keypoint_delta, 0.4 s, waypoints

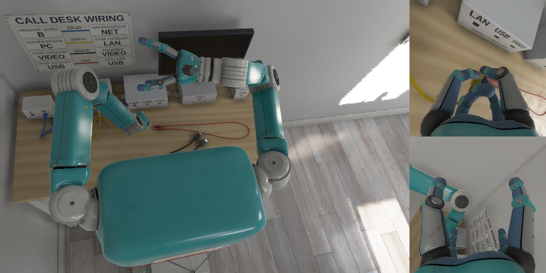R -58 566 467, -100 7 6, 6 4 100, 126, tips 0 -73 123, 72 0 123, 0 72 123, -72 0 123. L -109 1125 613, 9 83 55, 14 -56 82, 0, tips 0 15 124, 5 0 120, 0 17 79, -15 0 123. Base. Camera 1196, 13 89 44, 99 -15 0

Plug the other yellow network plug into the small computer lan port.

R500500500 L519521520455494509464496509t500501500i484500489m500500500r521500488 B500500500
